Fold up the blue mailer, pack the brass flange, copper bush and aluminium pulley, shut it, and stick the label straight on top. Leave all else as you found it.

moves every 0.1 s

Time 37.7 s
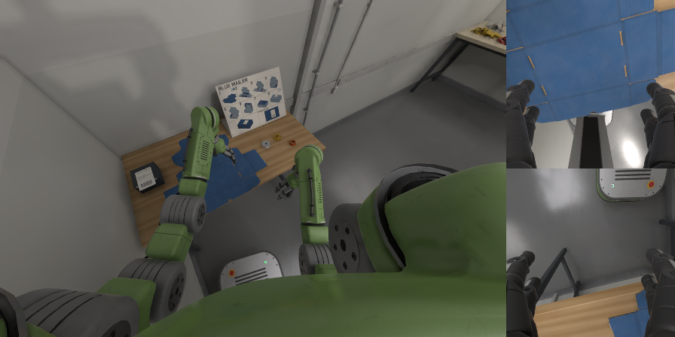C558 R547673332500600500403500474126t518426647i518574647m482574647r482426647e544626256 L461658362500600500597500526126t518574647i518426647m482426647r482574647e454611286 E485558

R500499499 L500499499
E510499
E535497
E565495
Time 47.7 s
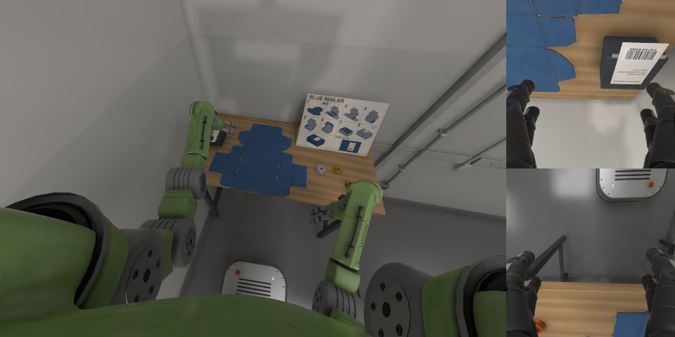C556 R582672304500600500401500515126t518426647i518574647m482574647r482426647e550628236 L459655423511584554402500521126t518574647i518426647m482426647r482574647e453606312 E508556

R501457537506503499500t500509500i500491500m500491500r500509500 Lt500490500i500510500m500510500r500490500
R500465552508503499500t500512500i500489500m500489500r500511500 Lt500488500i500512500m500512500r500488500
R499486558509503499500t500510500i500489500m500489500r500511500 Lt500490500i500511500m500511500r500489500
R498497565510503498500t500507500i500489500m500489500r500511500 Lt500493500i500511500m500511500r500489500
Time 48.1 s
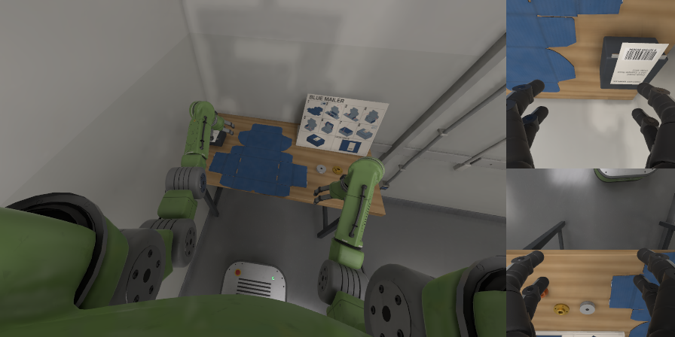C556 R582660324502600510402500519107t518439647i518562647m482562647r482438647e555624250 L459655423511584554402500521107t518561647i518439647m482439647r482561647e453606312 E508556

R497498570512503498500t500505500i500489500m500489500r500511500 Lt500495500i500511500m500511500r500489500
R494498572514502497500t500505500i500489500m500489500r500511500 L500499498499500499500t500495500i500511500m500511500r500489500
R491497574515502497500t500506500i500489500m500489500r500511500 Lt500494500i500511500m500511500r500489500
R488497574515501497500t500507500i500489500m500489500r500511500 Lt500493500i500511500m500511500r500489500
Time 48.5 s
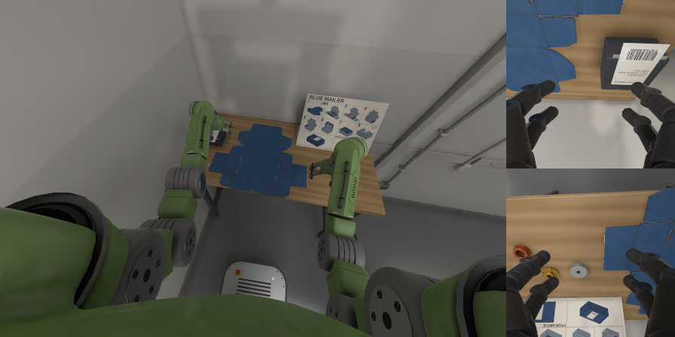C556 R581660351505597523402500522089t518445647i518550647m482550647r482450647e558623268 L459655422512584553402500521089t518555647i518450647m482450647r482550647e452605312 E508556

R487497572515500497500t500508500i500489500m500489500r500511500 Lt500492500i500511500m500511500r500489500
R485498568515500496500t500509500i500489500m500489500r500511500 Lt500491500i500512500m500512500r500488500
R483497564515499496500t500509500i500488500m500488500r500512500 Lt500491500i500512500m500512500r500488500
R483491556514499497500t500509500i500495500m500495500r500505500 Lt500491500i500512500m500512500r500488500
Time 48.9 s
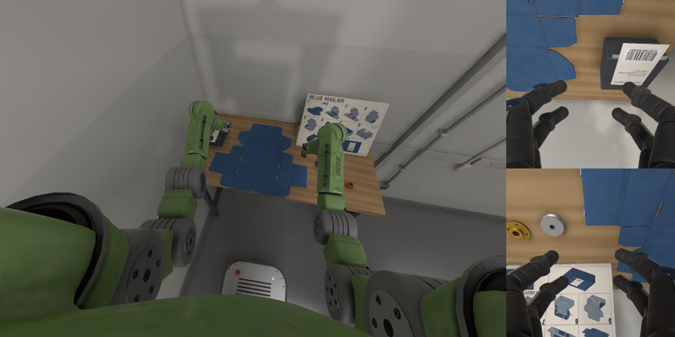C556 R575659385510590543403500522062t518456647i518535647m482535647r482465647e557620283 L459655422512584553402501521062t518543647i518466647m482466647r482534647e452605311 E508556

R484485546513499498500t500509500i500495500m500495500r500505500 Lt500490500i500513500m500513500r500487500
R490488527509499498500t500507499i500498499m500498499r500502499 Lt500488500i500512500m500512500r500488500
R496495508t500507499i500486497m500486497r500514497 Lt500488500i500506500m500506500r500494500
Rt500502500i500499500m500499500r500501500 Lt500487500i500504500m500504500r500496500
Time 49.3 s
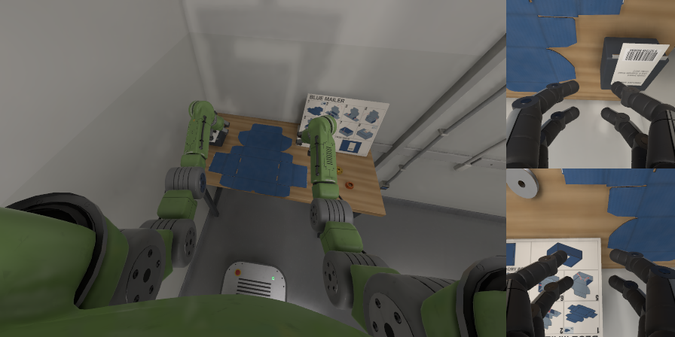C556 R570655398512584553402500521046t518466646i518528646m482528646r482472646e556617289 L459655422512584553402501521034t518529647i518479647m482479647r482521647e452605311 E508556

Rt500503500i500497500m500497500r500503500 Lt500496499i500506498m500506498r500494498
Rt500502500i500505501m500505501r500495501 Lt500489496i500519493m500519493r500481493
Lt500496500i500500499m500500499r500500499
R501500499 Lt500492498i500507498m500507498r500493498
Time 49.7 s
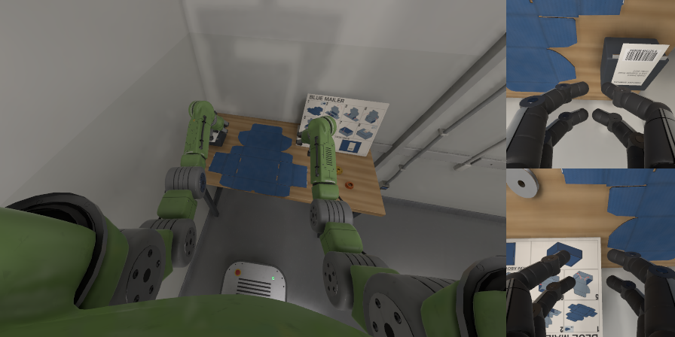C556 R570655398512584553402500521042t518469646i518528646m482528646r482472646e556617289 L459655422512584553402501521014t518519645i518490643m482490643r482510643e452605312 E508556

Rt500501500 Lt500501501i500491503m500490503r500510503
R501499498 Lt500501501
hold
Lt500501501m500497501r500503501
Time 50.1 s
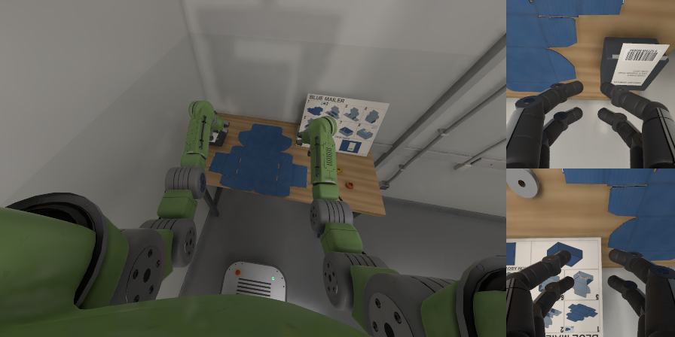C556 R571655398512584553402500521043t518470646i518529646m482529646r482471646e556617289 L459655422512584553402501521020t518519646i518483646m482482646r482518646e452605311 E508556

Li500498501
R500501499e501503502 L500501499e500503502
R500507499e500509502 L500507499e500509502
R500515499e500516502 L500515499e500516502
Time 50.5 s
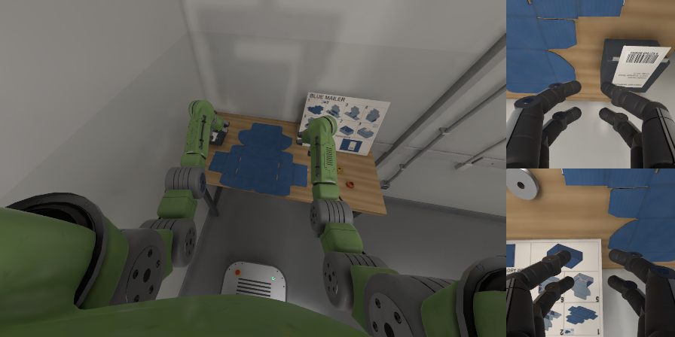C556 R571654398512584553402500521043t518470646i518529646m482529646r482471646e556616289 L459654422512584553402501521022t518519647i518481647m482481646r482519646e452605312 E508556

R500521499e501523502 L500521499e500522502
R500527499e501526502 L500526499e500526502
R500530499e501526501 L500529499e500526502
R500527499e501524501 L500527499e500524502
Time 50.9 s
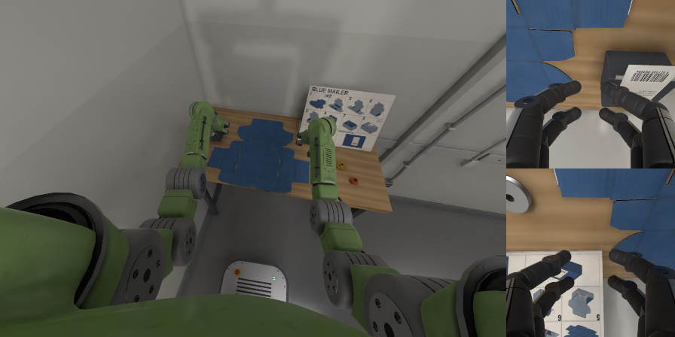C556 R570656398512584553402500521043t518470646i518529646m482529646r482471646e556617289 L459656422512584553402501521022t518519647i518481647m482481646r482519646e452605312 E508556

R500524498e501523501 L500524498e500523501
R501521498e501522502 L500521498e500521501
R501519498e501521502 L501519498e500520502
R500513499e501519503 L501514498e500519502
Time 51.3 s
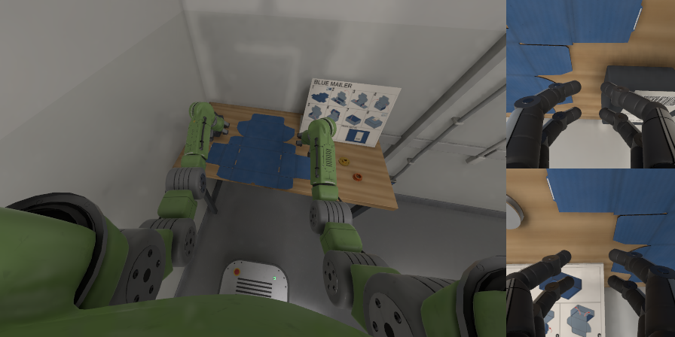C556 R571656398512584553402500521043t518470646i518529646m482529646r482471646e556617289 L459656422512584553402501521022t518519647i518481647m482481646r482519646e452605311 E508556

R500506499 L500506499
hold
hold
hold
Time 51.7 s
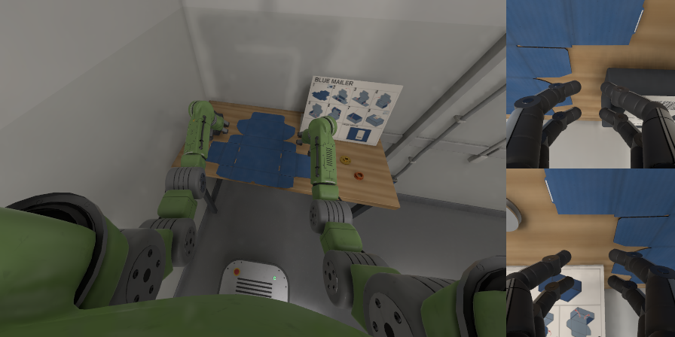C556 R571655398512584553402500521043t518470646i518529646m482529646r482471646e556618289 L459655422512584553402501521022t518519647i518481647m482481646r482519646e452606312 E508556

hold
R500514500 L507511495503499504500t500498500i500503500m500502500r500498500
R500527502500499501500 L511522493505498508500t500495500i500505500m500505500r500495500
R501531501 L509528493504498507500
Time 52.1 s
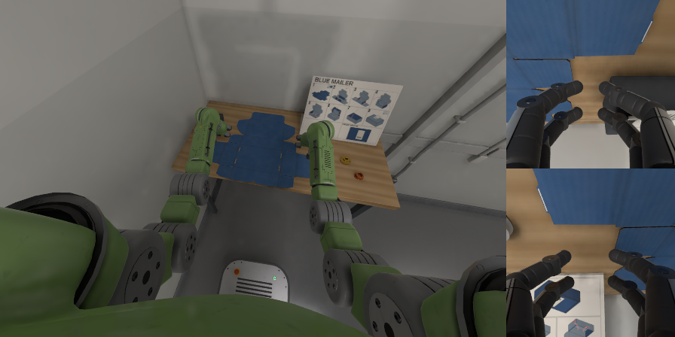C556 R571660399511584553402500521043t518470646i518529646m482529646r482471646e556619289 L461660421507583556402495520018t518517647i518483647m482483646r482517646e455610309 E508556

R501525499 L503525497t500496499i500506498m500505499r500495499
R500519497 L500522498t500490496i500515494m500514495r500486495
R499514495 L499517497t500500501i500500501m500501500r500499500
R498507492 L503509495t500503502i500496502
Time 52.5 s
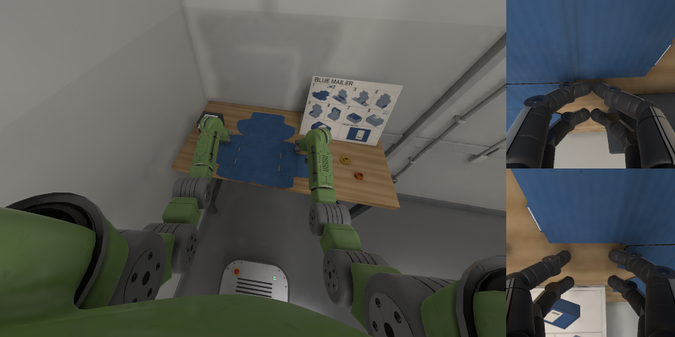C556 R571668399511583554402499520043t518470646i518529646m482529646r482471646e556621288 L462669421504582557402492518001t518510645i518493644m482491645r482509645e456613307 E508556

R498507487 L506503491t500505502r500506503
R498507478 L505504481t500504501i500492503m500497501
R499507470i500502501 L503504471i500492503
R503507463 L505505463i500491503r500501500
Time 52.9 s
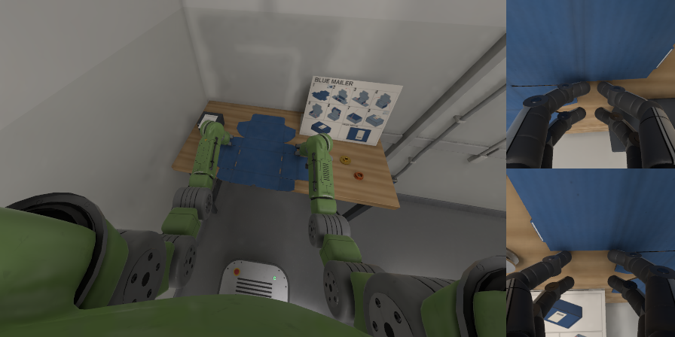C556 R570668390511583554402499520041t518470646i518528646m482529646r482471646e555625281 L463668413504581558402492518008t518515647i518492645m482487646r482514647e456617301 E508556

R508507460499499500500 L508505460i500489504
R513507461t501499501i500504502 L513505460499499500500i500488504
R517507463i500505501 L517505462t501499500i500487504
R519507466i500505501 L520505465i500487504
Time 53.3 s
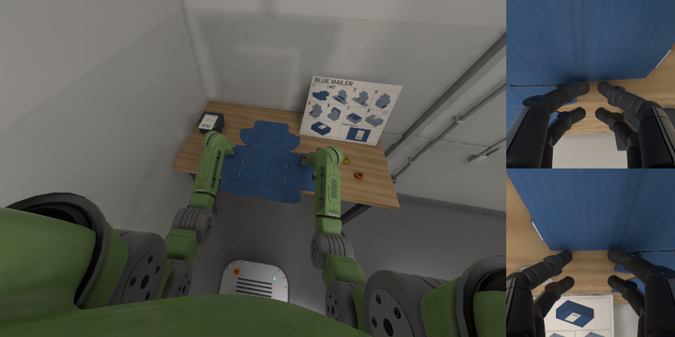C556 R576668376510583555402499520040t518472646i518528646m482529646r482471646e556631269 L468668398503581558402491517008t519515647i518491645m482487646r482514647e457623287 E508556

R519508468i500505501 L520505467t500499500i500486505
R516507471t501497501i500506502 L517505471i500485505
R512507475 L513505475i500484505
R508507481t501496501 L509505481i500483505
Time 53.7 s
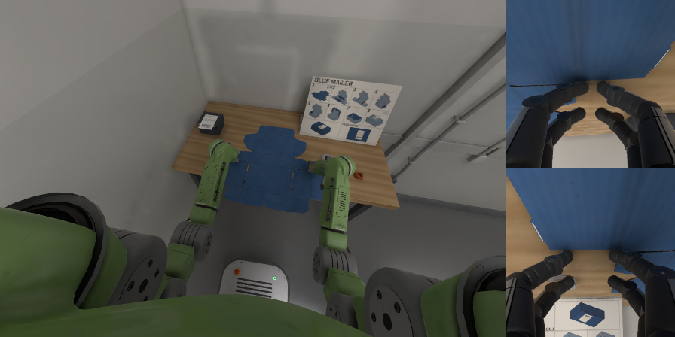C556 R581668365510583555402499519041t518472646i518529647m482529646r482471646e556633259 L474668387503581558402491517008t518514647i518490645m482487646r482514647e458625277 E508556

R504507487t501495501i500505501 L506506486
R502508492 L503506492i500482505
R501508495i500506501
Li500481505
Li500480505
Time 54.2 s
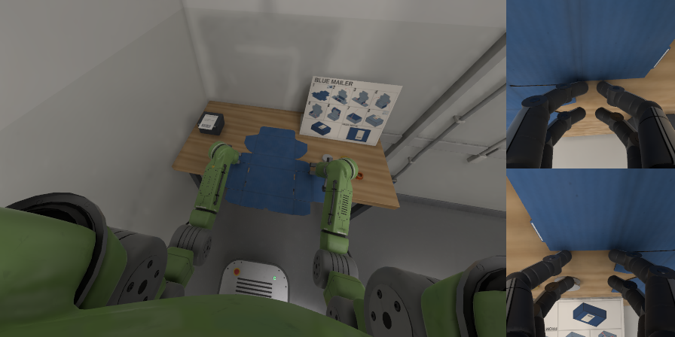C556 R582668364510583555402499520043t519470647i518529647m482529646r482471646e556633257 L475668385503581558402491517009t518514647i518489645m482487646r482514647e458626274 E508556

Rt501496500
Ri500507501 Li500479505
R500506497 L503504497t500502500i500476505m500497501r500502500
R501497498t500497501 L505493498t500508500i500469504m500492501r500508500
R502487501499499499500 L508481498500501499500t500513500i500461502m500486500r500513500
R502482505501497500500t499500500 L511478495502505497500t500516500i500457498m500483500r500517500
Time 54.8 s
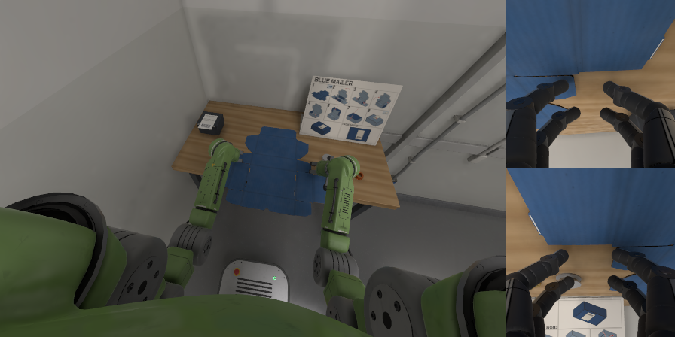C556 R582665363510584554402500519051t519467647i518534647m482529646r482471646e556633257 L477663384505581558402492519049t518524647i518459649m482477647r482523647e457625274 E508556

R503483506502495500500t499503499i500499499 L512484488503509497500t500517500i500487497m500482500r500518500
R503488505502492500500i500496499 L515490481504511496500t500517499i500500498m500482500r500518500
R503490506503489501500t500502500i500495499 L520492475505511496500t500518500i500502500m500481500r500519500
R504492507504488501500 L524494471504511496500
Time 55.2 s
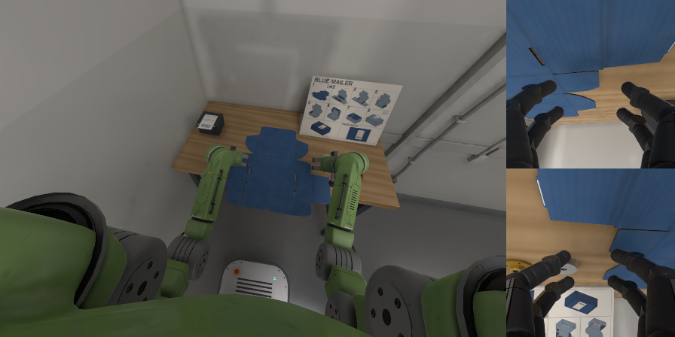C556 R584660367502582558400498506045t518470647i518531646m482529646r482471646e558631260 L484659376518577561406495533079t518546647i518451647m482455647r482545647e456626266 E508556

R504493508504488501500 L527495470504511496500
R504494509504488501500 L529496471504512496500t500502499
R503495510504488501500 L530498471504512496500
R502495510505488501500 L530499474504511496500
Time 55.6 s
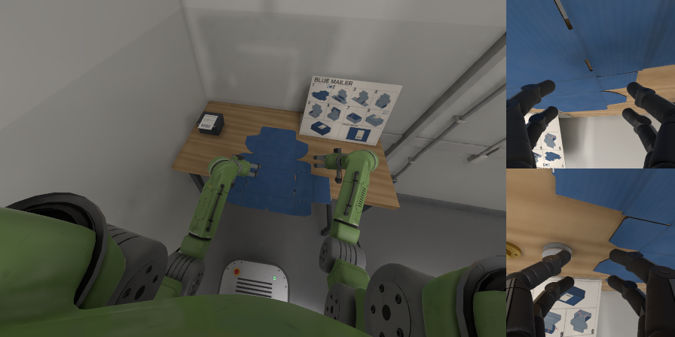C556 R585658371490578561401497488044t518470647i518530646m482529646r482471646e561630264 L497658364532573561412498548084t518550646i518450647m482450647r482550647e453627255 E508556

R503496509505488501500 L530500477503510496500
R503496508504488501500 L532501478503509496500
R502497508504488501500 L534502478503508497500
R501498508504488501500 L536502478503507497500
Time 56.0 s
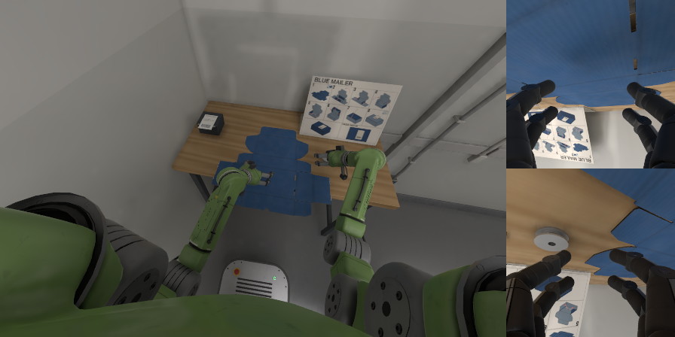C556 R586657375478574563405497470044t518470647i518530646m482529646r482471646e565629268 L511658355542568560419499558084t518550646i518450647m482450647r482550647e451628249 E508556

R501499508504488501500 L537503477502507497500
R501498507505488502500 L536504478502507497500
R501500506506489504500 L533504480503508497500
R501500505506490505500 L528505483503508497500
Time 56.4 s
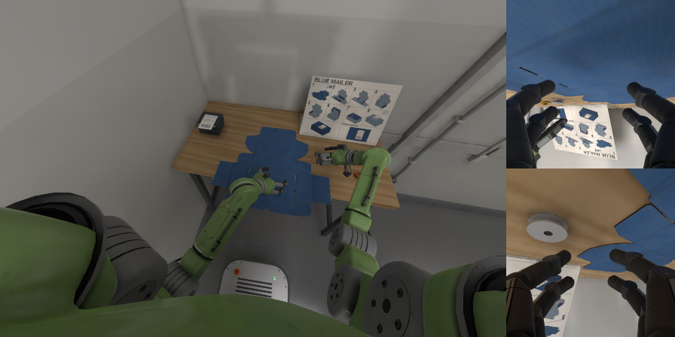C556 R586657378464568564411496454044t518470647i518530646m482529646r482471646e570627272 L526660346550564557425500566084t518550646i518450647m482450647r482550647e449629248 E508556

R500501505506490505500 L522505486502507498500
R499501506507490505500 L513505492502506498500
R499502506507491505500 L506507496502505498500
R499502505507491505500 L501510498
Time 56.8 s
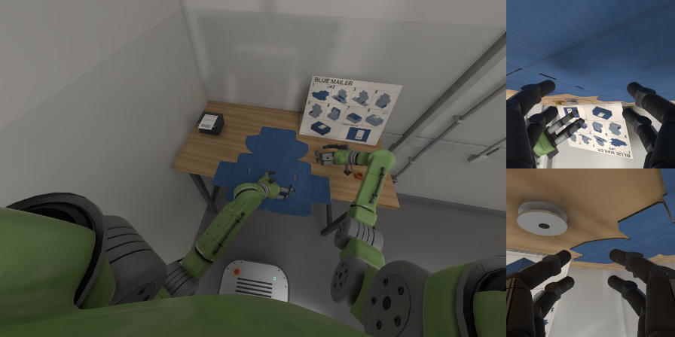C556 R585657381451559564419495442044t518470647i518530646m482529646r482471646e574625276 L531663343556562555430499572084t518550646i518450647m482450647r482550647e449630248 E508556

R498502505507490505500 L500512499
R498503505507490505500 L499514499
R498503505507490505500 L499514499501500500500
R497504505506491505500 L499509497506500502500
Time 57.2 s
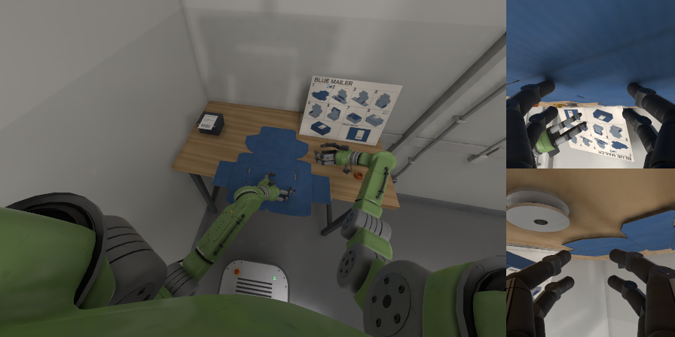C556 R584658384437548561429496430044t518470647i518530646m482529646r482471646e580622281 L531667343557560556431498572085t518550646i518450647m482450647r482550647e448631248 E508556

R497504504506491504500 L499507495510499504500
R498503503504494503500 L499507495513499505500t501500501
L499506495514498505500
L499505495514498505500
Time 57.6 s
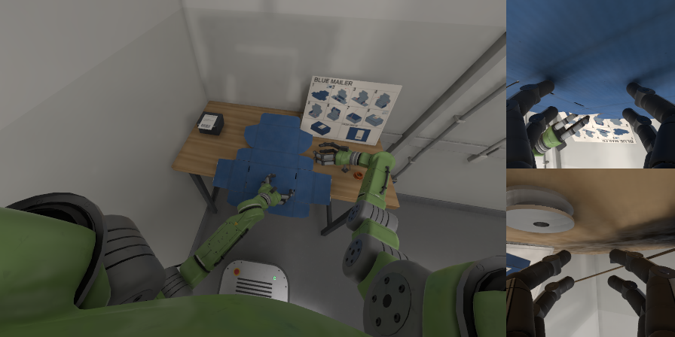C556 R584660385431543558434496425044t518470647i518530646m482529646r482471646e583618286 L531668342551552568430480568085t518550647i518449647m482450647r482550647e445632245 E508556

R495499500 L499504495514497505500i500501500
R478500505501495500500 L500503495514496505500
R460502510502489501500 L500501495514496504500
R452502511502486501500 L500500497509498502500i500501500
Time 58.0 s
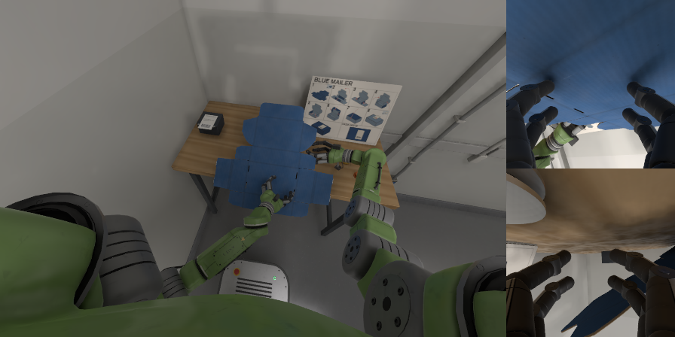C556 R573660388425542552442497419044t518470647i518530646m482529646r482471646e582616290 L531669340545541579428464560085t519550647i518450646m482450647r482550647e442634245 E508556

R456501509502487501500
R472500505501492501500
L499499499
hold
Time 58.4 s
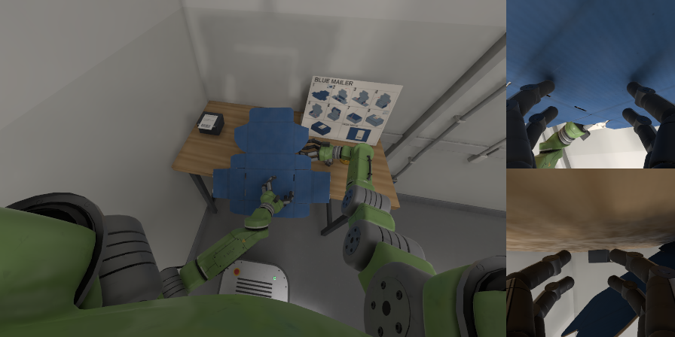C556 R563660390420540545450497413044t518470647i518530646m482529646r482471646e580612296 L532669340545540580428463559085t519550647i518450646m482450647r482550647e442635244 E508556

hold
hold
R499499499
L499500500
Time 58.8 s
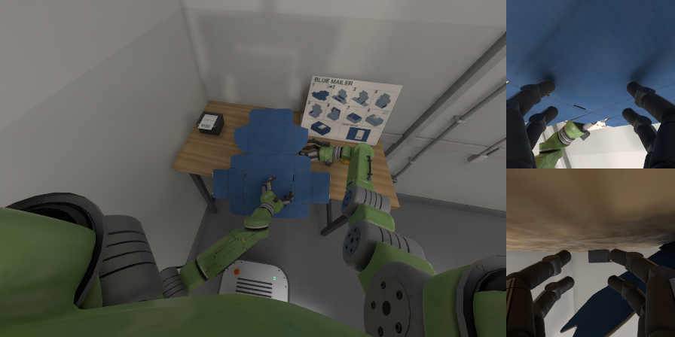C556 R563660390420540545450498413044t518470647i518530646m482529646r482471646e580612296 L531669340545540580428463559084t519550647i518450646m482450647r482550647e442635245 E508556

L498500500
hold
hold
hold
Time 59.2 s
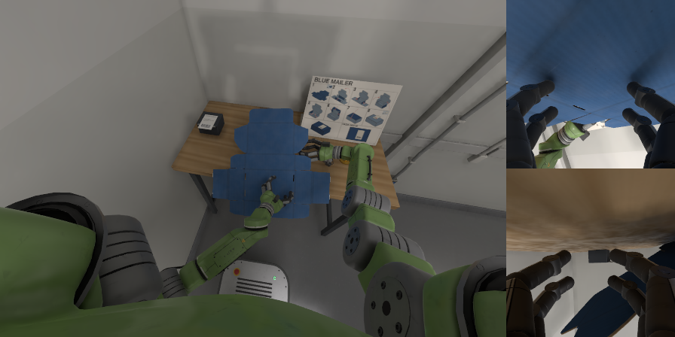C556 R563660390420540545450498413044t518470647i518530646m482529646r482471646e580612296 L531669340545540580428463559085t519550647i518450646m482450647r482550647e441635245 E508556

R483499501500498500500 Li500501501
R466499504500496500500
R460499504499495500500
R464498502499495500500 L499500500499500499500i500501500
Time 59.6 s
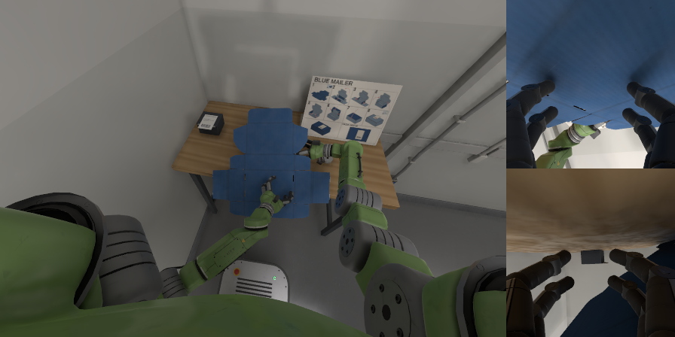C556 R551661391418541540455497411044t518470647i518530646m482529646r482471646e575613297 L531669340545540580428463559084t519550647i518450647m482450647r482550647e442635245 E508556

R478498500500496500500 L499500502494502498500
R491499499501498499500 L499499503489503497500
R499498498502499498500 L499497503486503496500i500499500
R499499497501499498500m500501500 L499499503485504495500
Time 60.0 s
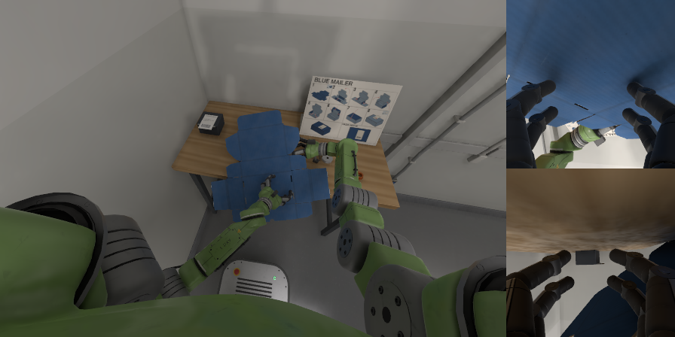C556 R547660391417542538458499409044t518470647i518530646m482528646r482471646e573613298 L531668342549550571429476566084t518550647i518450647m482450647r482550647e443632245 E508556

R499500498501498498500 L499503505484504495500
R498501499 L500506505484503495500t500499500
R498502499501499498500m500504500 L501511506483503494500
R498503499501498497500 L501515506483503494500
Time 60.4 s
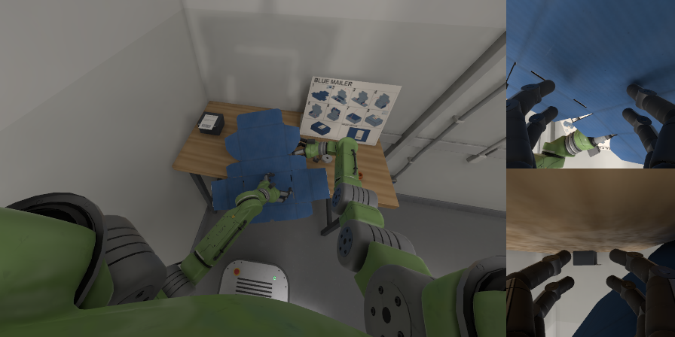C556 R547659392417543536460501408044t518470647i518530646m482527646r482471646e573612300 L531667344554559560429494570084t516550645i518450647m482450647r482550647e447630248 E508556

R495502496497493491500m500505500 L501517504487503495500
R493502493493489484500
R491503493491486482500m500506500 L503520502
R489503492489485482500m500507500 Lt503502503
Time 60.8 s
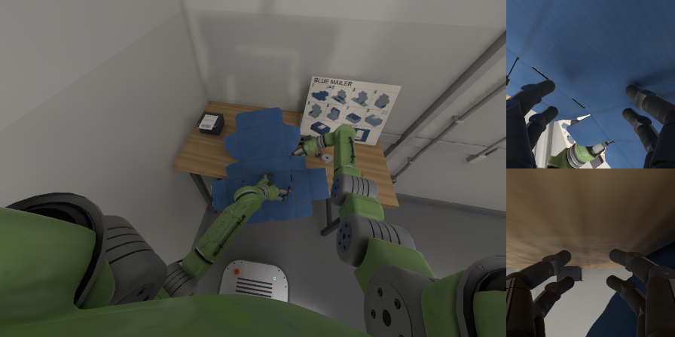C556 R545659388423561517477497403044t518470647i518530646m482528646r482471646e571606305 L530667345554562557429498570083t516549645i518450647m482450647r482550647e449630249 E508556

R485498487489488481500 Lt504502503
R484493482492493481500
R484491478496498482500 Lt504503503
R485492477498501485500 Lt505504503
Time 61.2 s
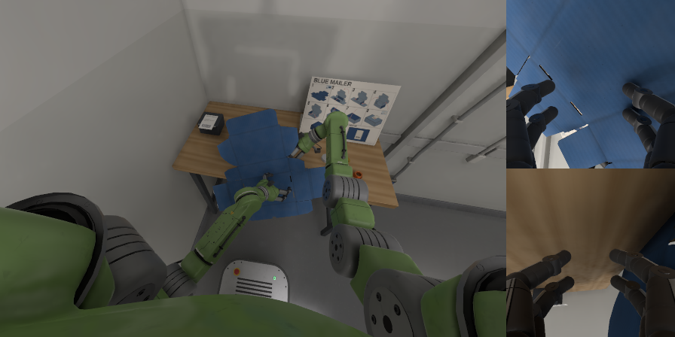C556 R540655379439579503485493401044t518470647i518530646m482533646r482471646e565606305 L529667344553563557428498569077t519543646i518450647m482450647r482548646e448630250 E508556

R488494476501503488500 Lt504508503
R492496476503502491500m500501500 Lt503511502
R493499475503502493500m500501500 Lt503514502r500508501
R495502476503502495500m500501500 Lt503516501r500511501
